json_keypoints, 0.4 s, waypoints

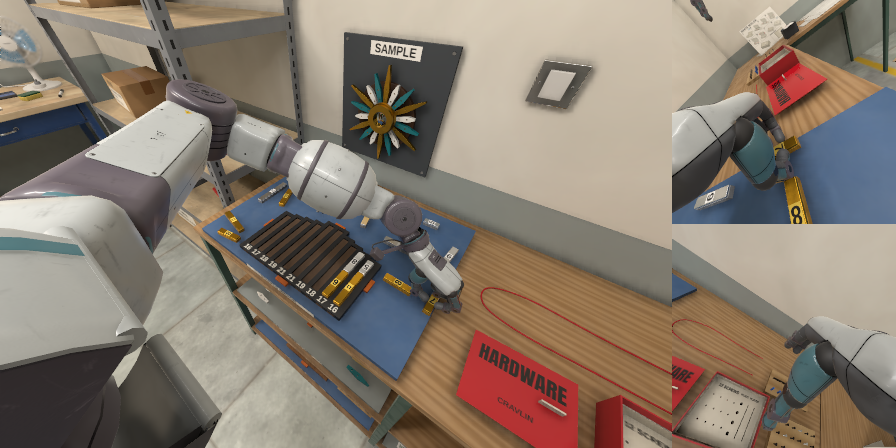R 556 -415 319, 0 0 -100, 100 0 0, 119, tips 21 -14 152, 30 130 154, 6 130 155. L 569 65 27, 1 -12 -99, -2 99 -12, 4, tips 24 -40 133, 26 -75 136, 9 -54 93. Base. Head 39 44. Camera 168 51 619, 56 45 -70, 63 -78 0
{"right": {"points": [556.0, -414.5, 439.4, 486.6, -414.5, 319.4, 625.6, -414.5, 319.5], "thumb": [21.3, -13.5, 151.9], "index": [30.0, 129.6, 153.6], "middle": [5.7, 130.3, 154.5]}, "left": {"points": [567.6, 79.1, 146.4, 568.2, 76.9, 25.8, 568.8, 52.7, 28.7], "thumb": [23.9, -39.7, 133.3], "index": [26.5, -74.7, 135.9], "middle": [8.9, -54.2, 92.5]}, "base": [0.0, 0.0, 0.000], "head": [0.678, 0.774]}

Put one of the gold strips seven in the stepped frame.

{"right": {"points": [556.3, -414.3, 439.5, 486.9, -414.3, 319.5, 625.9, -414.2, 319.6]}, "left": {"points": [567.8, 81.0, 151.0, 568.6, 76.4, 30.7, 569.0, 56.6, 33.1], "thumb": [24.9, -45.2, 131.3], "index": [27.5, -70.3, 133.5], "middle": [8.9, -53.7, 85.9]}, "base": [0.0, 0.2, 0.000]}
